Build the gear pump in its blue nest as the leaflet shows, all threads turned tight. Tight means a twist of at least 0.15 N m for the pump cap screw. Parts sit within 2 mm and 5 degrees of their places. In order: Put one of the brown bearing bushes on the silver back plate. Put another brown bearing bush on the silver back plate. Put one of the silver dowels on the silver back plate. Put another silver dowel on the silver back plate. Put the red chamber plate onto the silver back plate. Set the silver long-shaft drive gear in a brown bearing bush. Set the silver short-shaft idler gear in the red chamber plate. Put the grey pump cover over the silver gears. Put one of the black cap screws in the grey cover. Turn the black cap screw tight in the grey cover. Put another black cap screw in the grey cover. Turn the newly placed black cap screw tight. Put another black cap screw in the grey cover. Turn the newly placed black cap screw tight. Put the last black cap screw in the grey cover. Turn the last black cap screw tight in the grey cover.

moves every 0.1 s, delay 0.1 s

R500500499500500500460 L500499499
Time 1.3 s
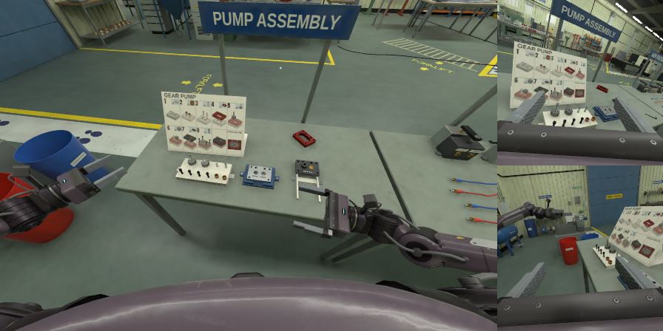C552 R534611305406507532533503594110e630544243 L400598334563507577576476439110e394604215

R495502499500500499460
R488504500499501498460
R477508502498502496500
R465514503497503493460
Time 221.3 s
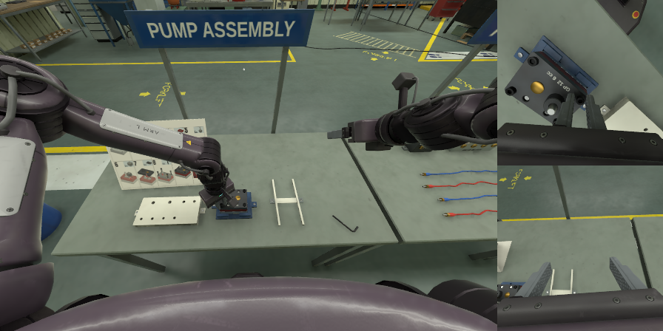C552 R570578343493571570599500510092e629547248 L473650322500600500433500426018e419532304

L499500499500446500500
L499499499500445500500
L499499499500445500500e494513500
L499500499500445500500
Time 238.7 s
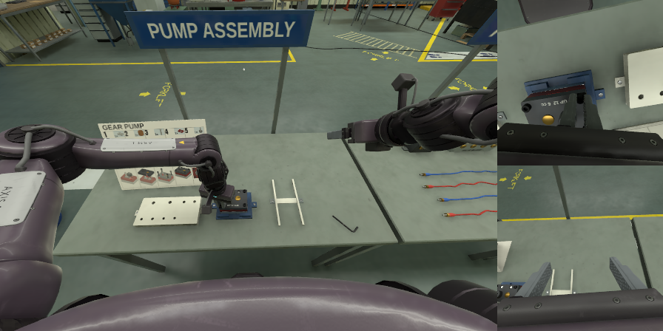C552 R570579343493571570599500510092e629547248 L473650322500600500405500532010e408554302

L499500499500549500500
L499500499500553500500e505488503
L499500499500554500500
L499499499500554500500
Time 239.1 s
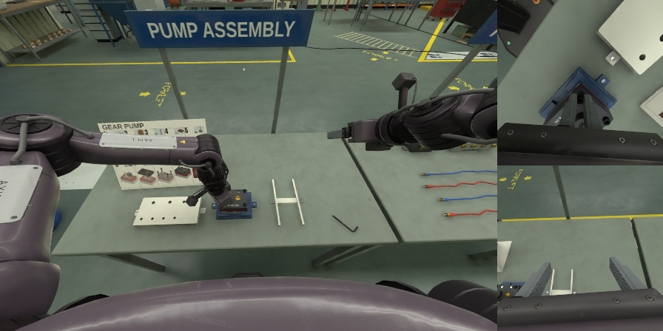C552 R570578343493571570599500510092e629547248 L473650322500600500446500584010e409550303

L499499499500554499500e506486502
L499499499500554499500
L499499499500553500500
L499499499500553500500
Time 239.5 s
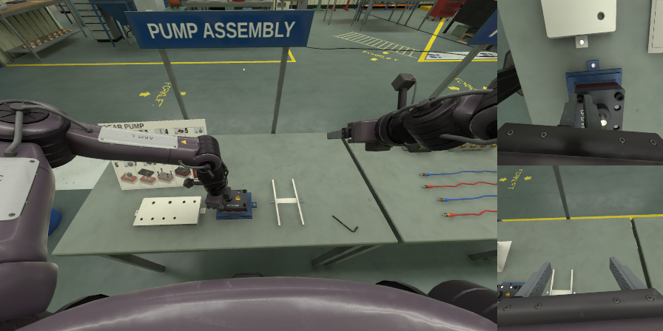C552 R570579343493571570599500510092e629547248 L473650322500600499525501597010e411545304

L499499499500554500500e509487502
L499499499500554500500
L499499499500554500500
L499499499500554499500e510485501
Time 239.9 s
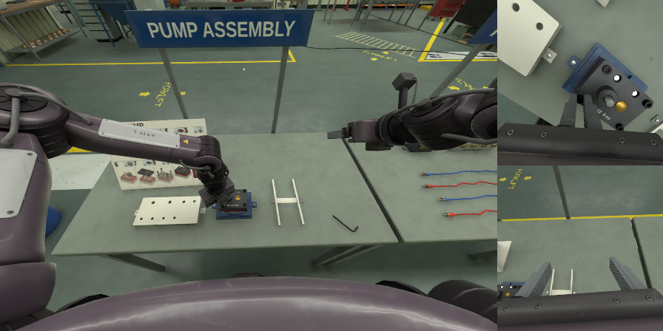C552 R570578343493571570599500510092e629547248 L473650322499600499592501538010e415538304

L499499499500553499500
L499499499501553500500e505497501
L499499499501554500500
L499499499500554499500e501500500
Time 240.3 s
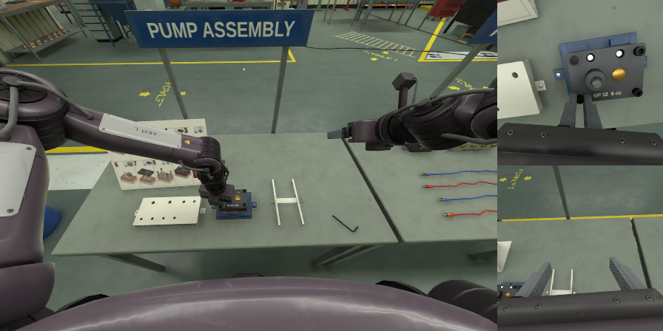C552 R570578343493571570599500510092e629547248 L473650322500600500591500459010e417534304

L499499499500554499500
L499499499500554500500e501501501
L499499499500554500500e499504501
L499499499500554500500e498502500
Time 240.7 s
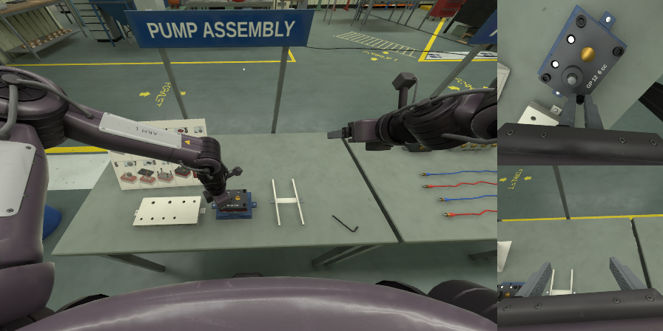C552 R570579343493571570599500510092e629547248 L473650322500600500533500406012e417534304

L499499499500555500500e500499500
L499499499500554500500e502501501
L500499499500542500500
L499499499500521499500
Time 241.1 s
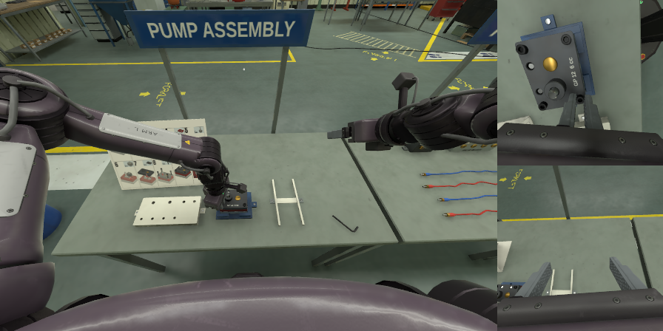C552 R570579343493571570599500510092e629547248 L473650322499600500460500408012e418534304

L499499499
hold
hold
L499499499500523500500e502504501
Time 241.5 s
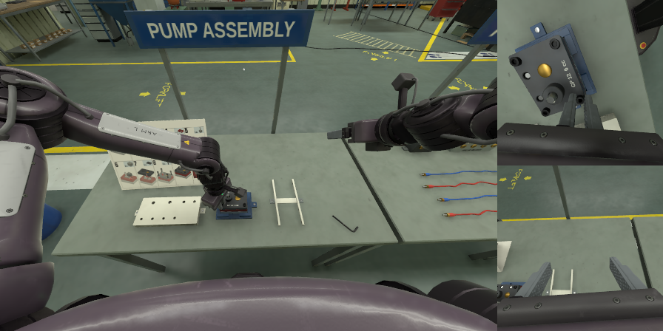C552 R570579343493571570599500510092e629547248 L473650322500600500456500410012e417534304

L499499499500543500500
L499499499500531500500
L499499499500511500500
hold
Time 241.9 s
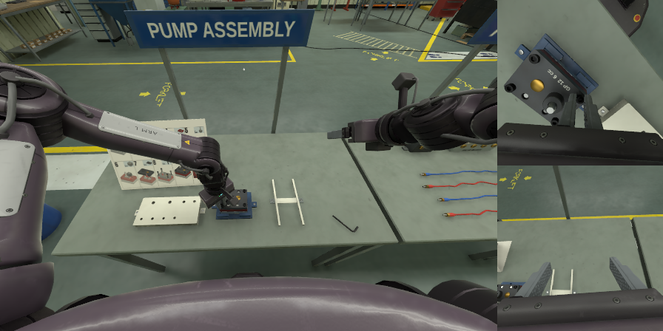C552 R570578343493571570599500510092e629547248 L473650322500600500423500436011e418533304

hold
L499499499500499500510
L499499499500499500508
hold
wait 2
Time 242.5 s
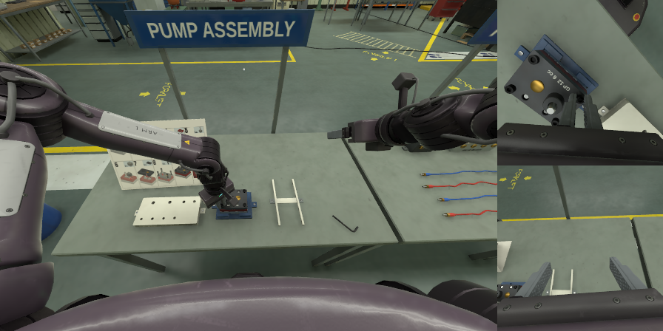C552 R570578343493571570599500510092e629547248 L473650322500600500423500436021e418533304

hold
hold
hold
L499493498
L499486496500500500526
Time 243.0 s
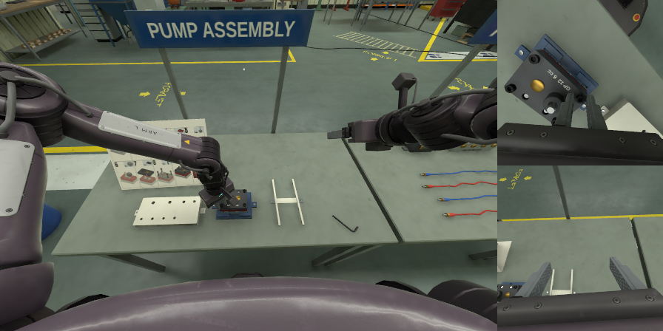C552 R570579343493571570599500510092e629547248 L473649322500600499423500436019e418532304

L496477488
L492472479
L489470471
L487470465
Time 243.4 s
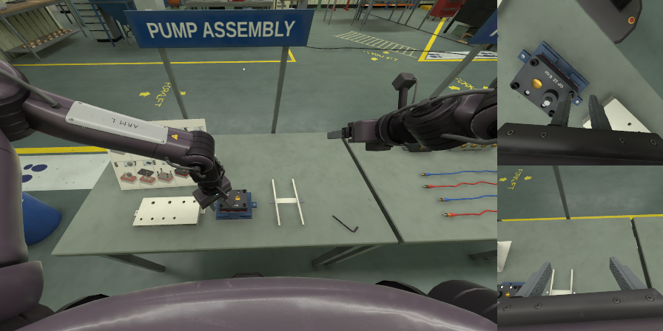C552 R570579343492571570599500510092e629547248 L471639316500600500423500436034e414527300

L486471463
L486472463
L488474465
L489477469
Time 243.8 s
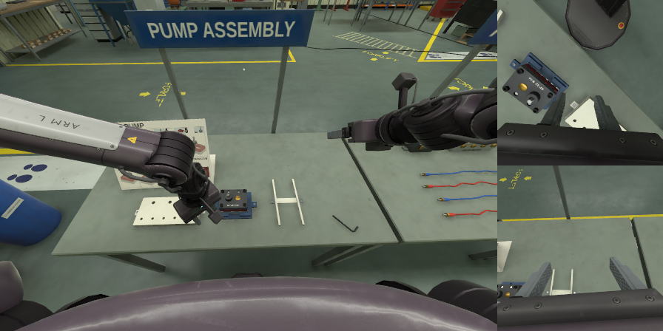C552 R570578343493571570599500510092e629547248 L465627300500600500423500436045e403519292

L492483477
L494489485
L497495492
hold
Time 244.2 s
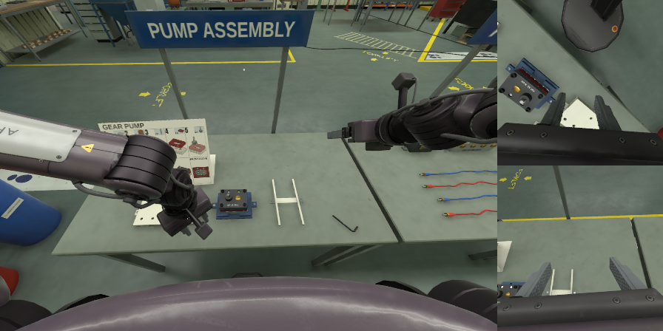C552 R570578343493571570599500510092e629547249 L462620292500600500423500436045e397516285

hold
hold
hold
hold
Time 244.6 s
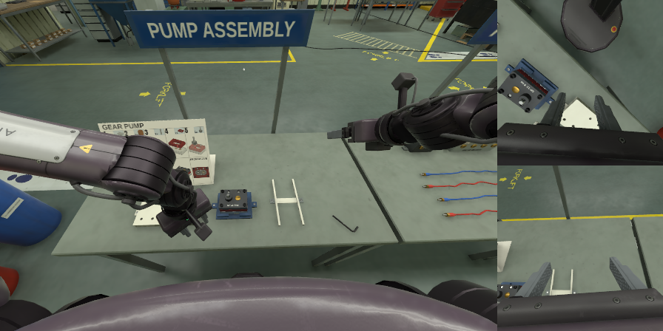C552 R570579343493571570599500510092e629547248 L462620292500600499423500436045e397516284

hold
hold
hold
hold
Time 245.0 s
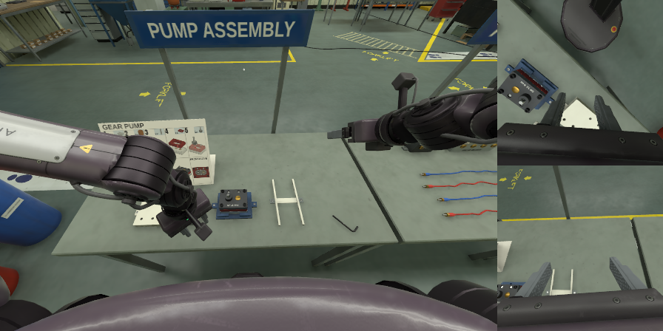C552 R570578343493571570599500510092e629547248 L462620292500600499423500436045e397516285

hold
hold
hold
hold
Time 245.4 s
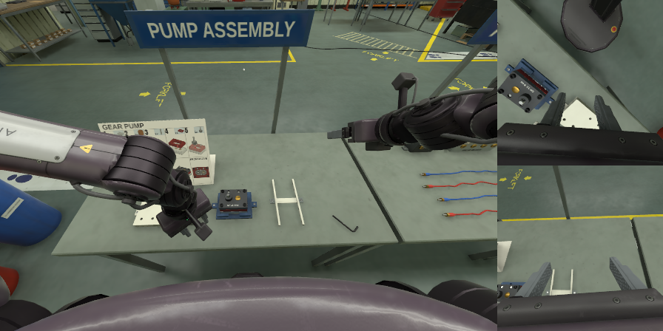C552 R570578343493571570599500510092e629547248 L462620292500600499423500436045e397516285

done
